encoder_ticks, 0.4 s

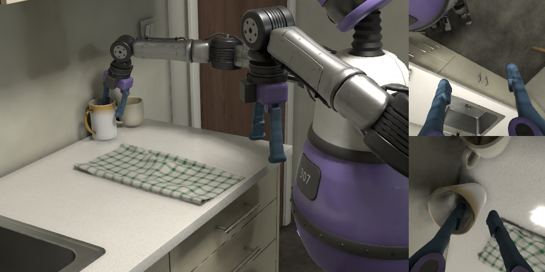R joints 81 66 -77 41 78 -75 -70, 524 -752 107, 21 -20 -96, -68 68 -29, 40. L joints 120 54 -83 120 -58 107 -108, 341 231 328, 0 0 -100, 0 100 0, 100. Torso joints 296. Camera 698 1293 763, -21 -91 -35, -97 23 -2
2974,2803,1172,2520,2938,1196,1256,40,3419,2659,1104,3408,1394,3268,819,100,296

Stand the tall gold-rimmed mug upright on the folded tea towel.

2969,2799,1173,2513,2940,1203,1252,0,3419,2659,1103,3407,1394,3268,819,100,296
